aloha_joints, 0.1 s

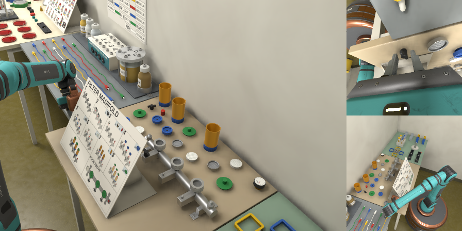R joints -1 1 114 -21 89 143, 549 -68 26, -39 -36 -85, 68 -73 0, 34. Base. Camera -437 -614 901, 79 12 -61, 19 -98 5
[-0.023, 0.021, 1.996, -0.362, 1.560, 2.498, 0.31, 0.000, 0.000, 0.000]

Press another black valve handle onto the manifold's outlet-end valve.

[-0.023, 0.022, 2.002, -0.362, 1.553, 2.503, 0.31, 0.000, 0.000, 0.000]
